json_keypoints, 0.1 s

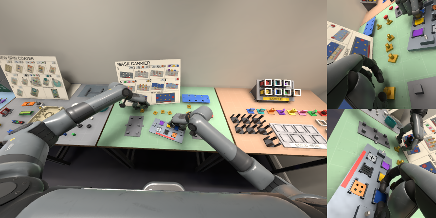R 460 -71 12, 0 0 -100, 50 87 0, 9, tips 17 28 108, 25 62 109, 6 45 63, -14 42 56. L 596 164 30, 1 1 -100, -39 92 0, 8, tips 17 -29 108, 25 -64 109, 6 -44 75, -13 -40 67. Base. Camera 126 2 618, 62 2 -78, 3 -100 0
{"right": {"points": [459.6, -71.9, 132.1, 452.5, -84.0, 12.0, 466.8, -58.9, 12.1], "thumb": [17.0, 28.1, 107.6], "index": [25.3, 61.9, 109.2], "middle": [5.6, 45.1, 63.3], "ring": [-13.5, 42.4, 56.3]}, "left": {"points": [595.0, 162.9, 149.6, 590.9, 176.6, 29.6, 602.1, 150.5, 29.6], "thumb": [17.4, -29.0, 107.9], "index": [25.5, -63.9, 109.0], "middle": [5.6, -43.8, 74.8], "ring": [-13.1, -40.3, 67.1]}, "base": [0.0, 0.0, 0.000]}

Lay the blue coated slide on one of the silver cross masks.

{"right": {"points": [459.7, -71.9, 131.9, 453.1, -83.2, 11.9, 466.4, -59.7, 12.0], "thumb": [17.0, 28.1, 107.1], "index": [25.3, 61.3, 108.7], "middle": [5.6, 45.2, 63.3], "ring": [-13.3, 41.7, 56.8]}, "left": {"points": [595.1, 162.9, 149.5, 591.0, 176.6, 29.5, 602.2, 150.5, 29.5], "thumb": [17.3, -29.6, 107.1], "index": [25.4, -64.1, 109.0], "middle": [5.6, -43.8, 75.0], "ring": [-13.2, -40.4, 66.6]}, "base": [0.0, 0.0, -0.001]}
